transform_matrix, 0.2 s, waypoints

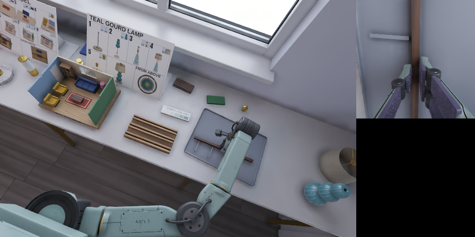R 697 -436 34, 1 0 -100, 100 -3 1, 11. Base. Camera 322 -220 911, 44 4 -90, 34 -93 12
matrix: 0.027 1.000 0.007 0.697 1.000 -0.027 -0.002 -0.436 -0.002 0.008 -1.000 0.034; gripper: 0.011
base: 0.000 0.000 0.000

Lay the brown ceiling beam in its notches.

matrix: 0.036 0.999 -0.003 0.694 0.999 -0.036 0.002 -0.427 0.002 -0.003 -1.000 0.094; gripper: 0.006
